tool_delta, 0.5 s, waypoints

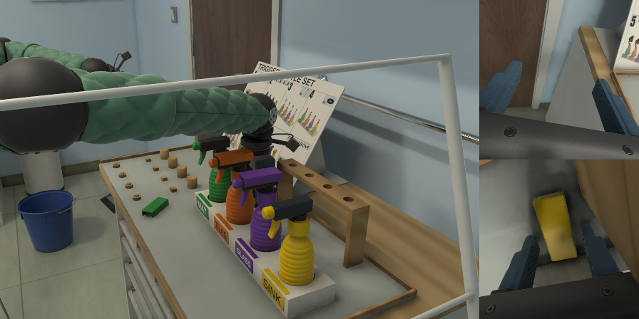R 36 469 901, 0 100 0, 35 0 -94, 46. L -283 350 1449, 89 40 21, 24 -1 -97, 78. Base. Camera 498, 0 38 93, 100 0 0

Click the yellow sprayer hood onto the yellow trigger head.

R500500501500500500454 L500500500 B500500500
